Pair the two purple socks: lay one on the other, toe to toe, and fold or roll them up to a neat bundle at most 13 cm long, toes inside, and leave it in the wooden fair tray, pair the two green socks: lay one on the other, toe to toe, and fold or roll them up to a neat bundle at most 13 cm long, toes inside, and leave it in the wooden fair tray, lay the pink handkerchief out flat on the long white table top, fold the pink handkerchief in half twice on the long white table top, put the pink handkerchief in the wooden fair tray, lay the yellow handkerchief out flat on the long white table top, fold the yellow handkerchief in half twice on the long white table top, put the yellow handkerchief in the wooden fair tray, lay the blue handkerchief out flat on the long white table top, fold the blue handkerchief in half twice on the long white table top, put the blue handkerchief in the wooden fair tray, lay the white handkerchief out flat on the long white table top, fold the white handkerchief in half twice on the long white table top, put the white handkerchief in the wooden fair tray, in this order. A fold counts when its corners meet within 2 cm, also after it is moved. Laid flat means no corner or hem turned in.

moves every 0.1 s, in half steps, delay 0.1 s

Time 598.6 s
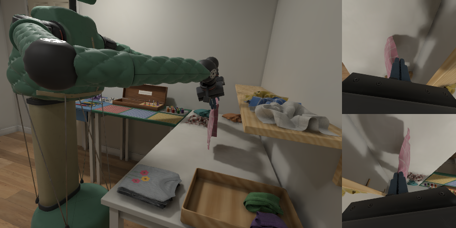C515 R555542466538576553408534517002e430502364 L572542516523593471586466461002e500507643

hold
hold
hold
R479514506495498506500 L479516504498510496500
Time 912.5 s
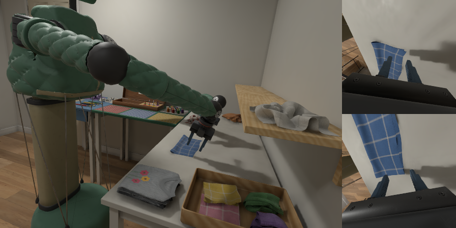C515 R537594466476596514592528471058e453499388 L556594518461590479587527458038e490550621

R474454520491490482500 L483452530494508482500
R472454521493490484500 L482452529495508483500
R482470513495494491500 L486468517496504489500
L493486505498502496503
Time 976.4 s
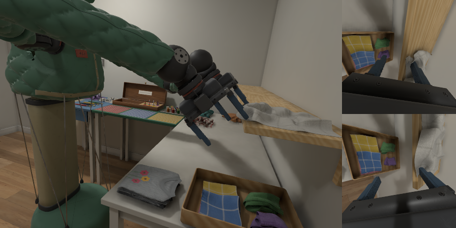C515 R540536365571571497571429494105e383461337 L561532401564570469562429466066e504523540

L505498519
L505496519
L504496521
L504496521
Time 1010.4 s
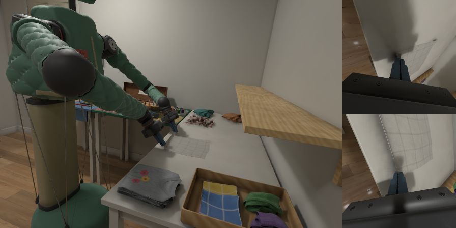C515 R499601480562578497574440469002e436507370 L517601531544577453570438463002e449549675

R492498501 L493496502
R492498501 L490498502
R492498501498500499500 L490498502
R493498499498500499510 L493498502502500501510
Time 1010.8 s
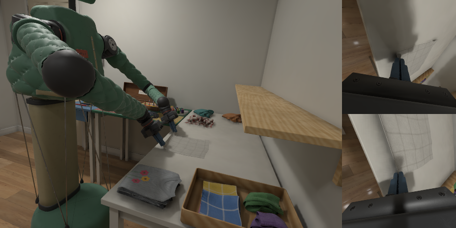C515 R498601480562578497574440469002e435507370 L516601532544577453570438463002e448549675

R493498499500500500508 L494498501502500501508
hold
hold
R498498499500500500511 L497496500500500500511
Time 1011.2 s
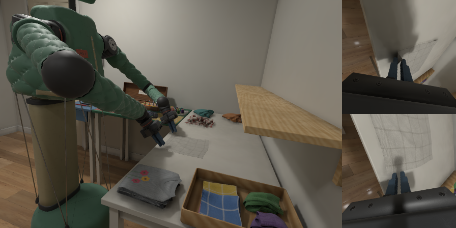C515 R498601480562578497574440469009e435508370 L515601532543577454570439463009e448549675

R497498500
R492494501500502500514 L493494502500498500508
R483490502499502504500 L483490505503498503500
R478484502500502510503 L478482508506498505503
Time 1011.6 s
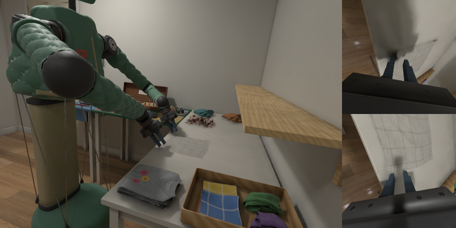C515 R496601480561579496574441469023e435508370 L514601533543578455571440463023e448548676

R476476504501502511500 L478474508507500508500
R480470502498504509514 L482472506505500507515
R490470500493506505500e518478509 L490470502505504504500
R500470500492506504515e523478516 L498468499503506500515
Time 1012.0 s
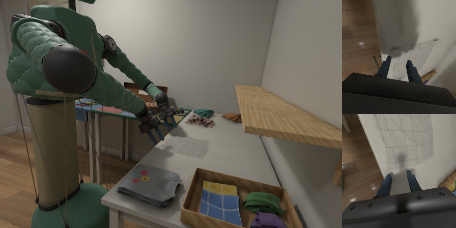C515 R493596481556582494577445468040e436505370 L511597534540581458573444461041e449546677

R506466499492508501500e525476517 L505466497501508498500
R510464498492508501515e523478519 L508464493500508500516
R514460498490508502500 L513460490500506500500
R514466498493506502500 L512466492501504498500
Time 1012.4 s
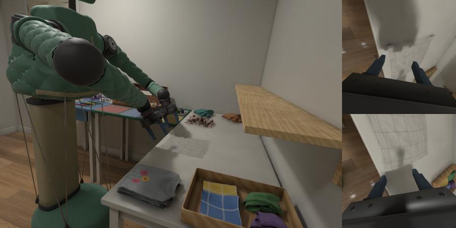C515 R495589481554583485576444467070e442499374 L513589533538582456571444457072e453542677

R508480499496504502500 L507480495501504498500
hold
hold
hold
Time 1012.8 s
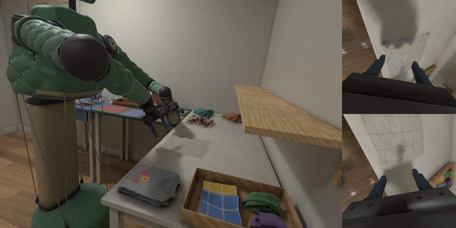C515 R497587481553583482576444467070e443497375 L514587533537582456570444455072e454541676

hold
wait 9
R488508511497504495507 L488510508497502497509e494494508
R480520525495508491514 L479522516495504493518e481488523
R478528531493510489500 L478530518493506492500
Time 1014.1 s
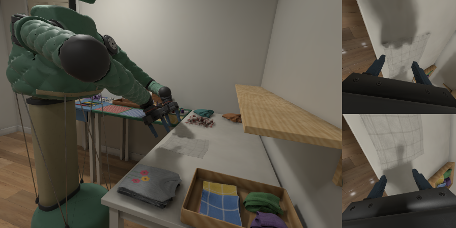C515 R496587481554582481575443467077e444498377 L513588533538581455569443455072e453541678

R481530526492510488508 L482530516492506491515
R486534520492510488500 L487534510492506491500
R493536512493510489500 L489536507493506492500
R495540506493508492500 L493540502494506495500
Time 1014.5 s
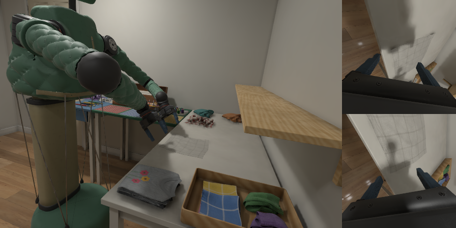C515 R493595488559575472567434464092e450510387 L510596537541575448563436456100e446540683

R496544505493508492500e514534534 L497544500494504495500e487512500
R497546503494506495500 L497546500494504495500e488516496
R500544503497506495500 L497544500495504493500e489518494
R498538499497504497500 L496536499e493520492
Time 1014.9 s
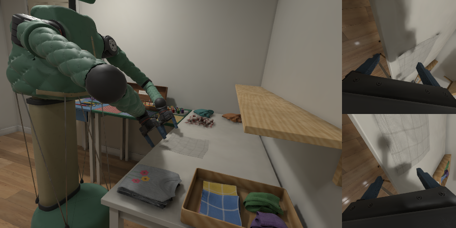C515 R493605489561571465562430464092e452517393 L509605537541572444559432457100e442542684

R497534497 L497532497498500499500e496520489
R498526499 L497526497e499516489
R497522500 L498522499
R497514500 L497512500
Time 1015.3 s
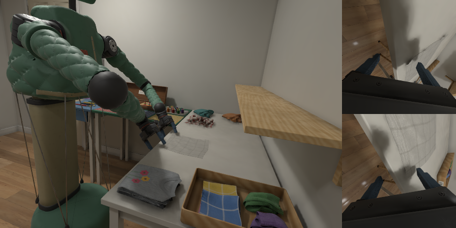C515 R493612489561571463561429464092e451521395 L509612537542571443558431457100e441545682

L497502500
hold
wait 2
L498498499
R498498499
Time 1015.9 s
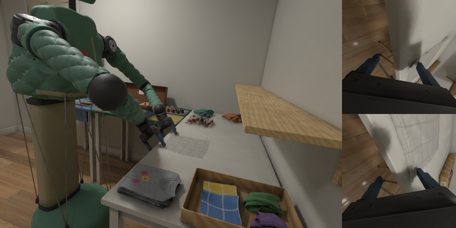C515 R493613489561571464561429464092e451521395 L509614537542571443558431457100e440546682

R498500499 L498500499
hold
R497500500 L496500499
R497500500 L496500499
hold
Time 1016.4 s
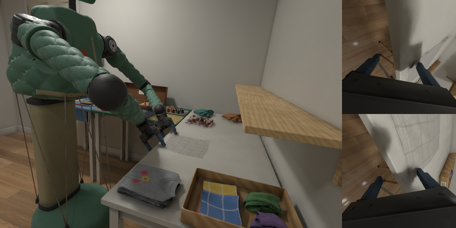C515 R493614489561571464561429464092e451521396 L509614537542571443558431457100e440546682

L498498499
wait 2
R497498497
hold
R498500499 L498500499
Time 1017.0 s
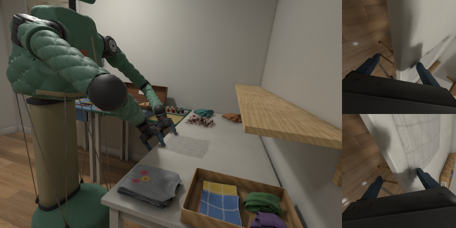C515 R492614489561571464561429464092e451521395 L509615537542571443558431457100e440546682

hold
R498500499 L497500500
R498500499
R498502499
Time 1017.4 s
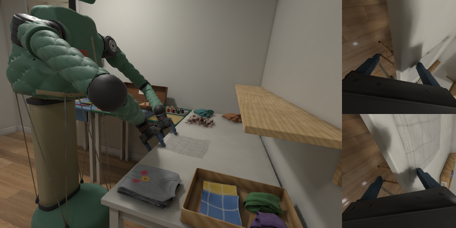C515 R493615489561570464561429464093e451522396 L509615537542570443558430457100e440546682

hold
L498500499
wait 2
R496500499 L497500500
R490500500502498501500 L490500502
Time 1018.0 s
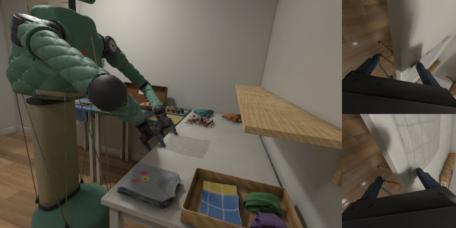C515 R493615489561570463560429464093e451522396 L509615537542570443558430457100e440546682

R484500497502496501500 L483500502
R478500498502494501500 L479500504
R477500497502494501500 L478500505
R478500498502494501500 L478500505
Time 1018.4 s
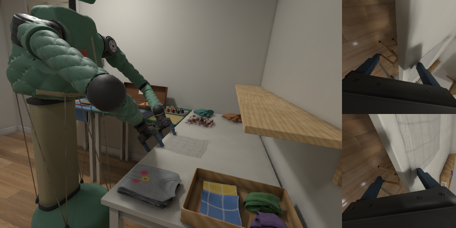C515 R489615489563570466561429466093e450522394 L506615538542570443558430457100e438546683

R478500498500494503500 L479500504
R478500498500494503500 L479500504
R477500497502494501500 L478500505
R478500495502494501500 L478500505
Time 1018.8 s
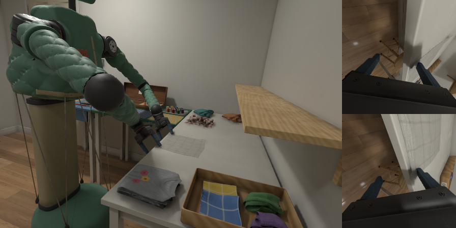C515 R485615488564570469563429469093e449521393 L503615539542570443558430457100e436546685

R477500497502494501500 L476500504
R478500498502496501500 L478500502502500501500
R480500499502496501500 L481500505
R487500497 L487500503
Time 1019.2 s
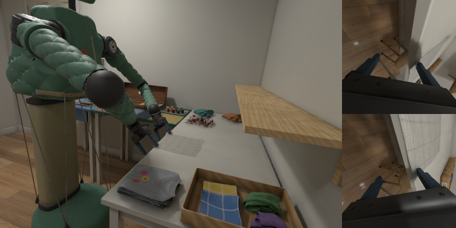C515 R482615488565570471564429471093e450519392 L499615540542570443558430457100e434546686

hold
hold
hold
R498492499500500503493e521468515 L497492497502500501494
R498484499500500503487e521464512 L498486496502500501488
